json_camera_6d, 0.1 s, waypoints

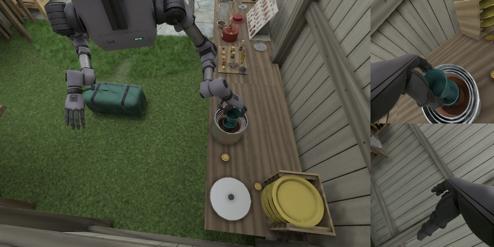R -525 -11 914, -9 89 44, 39 44 -81, 96, tips 15 -12 123, 26 105 124, 5 106 125, -16 106 122, -40 102 103. L 266 -54 1002, 2 51 86, -100 -8 6, 72, tips 15 -4 125, 25 -91 125, 5 -92 125, -12 -42 56, -28 -40 51. Base. Camera 1867, -2 -51 -86
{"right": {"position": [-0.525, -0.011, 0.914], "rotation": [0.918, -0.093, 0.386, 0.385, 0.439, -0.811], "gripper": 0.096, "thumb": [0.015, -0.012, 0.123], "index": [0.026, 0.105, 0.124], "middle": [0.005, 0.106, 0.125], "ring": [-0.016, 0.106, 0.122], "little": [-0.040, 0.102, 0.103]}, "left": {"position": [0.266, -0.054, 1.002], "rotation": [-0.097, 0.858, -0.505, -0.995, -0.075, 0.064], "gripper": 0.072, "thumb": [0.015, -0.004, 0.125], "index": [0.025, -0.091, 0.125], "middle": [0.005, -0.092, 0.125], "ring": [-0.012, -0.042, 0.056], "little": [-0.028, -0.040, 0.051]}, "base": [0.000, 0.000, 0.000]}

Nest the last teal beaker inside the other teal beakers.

{"right": {"position": [-0.525, -0.010, 0.915], "rotation": [0.920, -0.084, 0.383, 0.379, 0.449, -0.810], "gripper": 0.096, "thumb": [0.015, -0.012, 0.123], "index": [0.026, 0.105, 0.124], "middle": [0.005, 0.106, 0.125], "ring": [-0.016, 0.106, 0.122], "little": [-0.040, 0.102, 0.103]}, "left": {"position": [0.264, -0.044, 1.018], "rotation": [-0.100, 0.858, -0.503, -0.995, -0.078, 0.065], "gripper": 0.058, "thumb": [0.016, -0.019, 0.125], "index": [0.024, -0.082, 0.126], "middle": [0.005, -0.086, 0.125], "ring": [-0.012, -0.042, 0.056], "little": [-0.027, -0.039, 0.051]}, "base": [0.000, 0.000, 0.000]}
